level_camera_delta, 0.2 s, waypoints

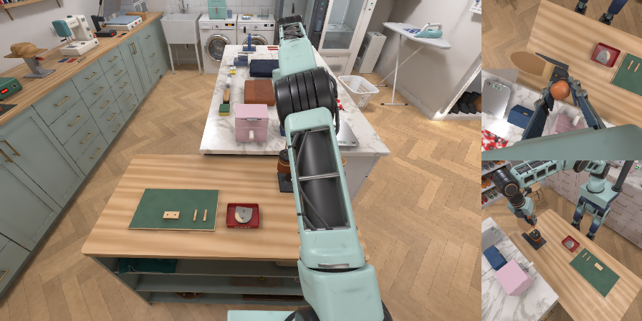R 176 424 640, 14 98 -16, -81 2 -58, 32. Base. Camera 765, 0 69 72, 100 0 0

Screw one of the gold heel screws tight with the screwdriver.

R501497501500500499468 B500500500
